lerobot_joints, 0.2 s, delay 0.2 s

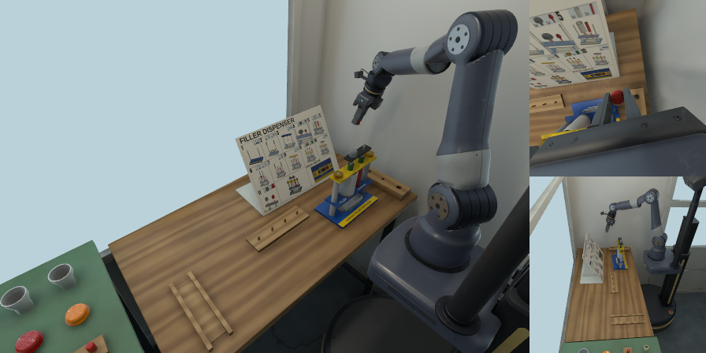R joints 29 25 84 11 57 -39, 506 -204 267, 28 3 -96, 10 -99 0, 23. Torso joints 527. Base. Camera -45 682 778, 62 -49 -62, -64 -77 -3
{"j1.pos": 28.7, "j2.pos": 25.5, "j3.pos": 84.3, "j4.pos": 10.9, "j5.pos": 56.9, "j6.pos": -39.5, "grip.pos": 21, "t1.pos": 526.6, "forward.pos": 0.0, "left.pos": 0.0, "turn_left.pos": 0.0}

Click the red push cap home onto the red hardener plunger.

{"j1.pos": 25.9, "j2.pos": 10.2, "j3.pos": 98.3, "j4.pos": 12.5, "j5.pos": 58.3, "j6.pos": -42.1, "grip.pos": 17, "t1.pos": 526.6, "forward.pos": 0.0, "left.pos": 0.2, "turn_left.pos": 0.0}
